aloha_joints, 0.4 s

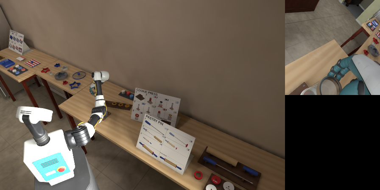R joints 60 29 67 53 -107 -47, 588 -381 277, 0 1 -100, 65 76 1, 44, tips 15 17 124, 24 76 126, 6 76 125, -10 42 56, -22 42 51. Torso joints 441. Base. Camera -851 -271 1380, 72 -27 -64, -40 -92 -6
[1.051, 0.506, 1.161, 0.921, -1.865, -0.821, 0.46, 0.015, 0.017, 0.124, 0.024, 0.076, 0.126, 0.006, 0.076, 0.125, -0.010, 0.042, 0.056, -0.022, 0.042, 0.051, 0.441, 0.000, 0.000, 0.000]

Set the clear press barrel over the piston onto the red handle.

[1.125, 0.471, 0.976, 0.854, -1.820, -0.965, 0.31, 0.019, 0.059, 0.110, 0.021, 0.054, 0.120, 0.005, 0.055, 0.118, -0.010, 0.042, 0.056, -0.021, 0.041, 0.052, 0.441, 0.000, 0.000, 0.000]
